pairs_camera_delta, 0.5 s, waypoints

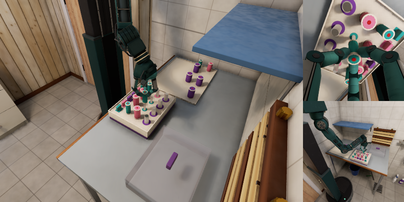R -29 -37 725, -4 73 68, -85 -38 37, 16, tips 0 -16 151, 14 8 151, -14 8 151. Base. Camera 1468, 4 -73 -68

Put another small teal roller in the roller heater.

position x=+0 y=+5 z=+5 rotation rx=-0.4 ry=-0.7 rz=+0.7 grip=-15 thumb thumb_x=+0 thumb_y=+21 thumb_z=-12 index index_x=-27 index_y=-17 index_z=-20 middle middle_x=+26 middle_y=-15 middle_z=-19
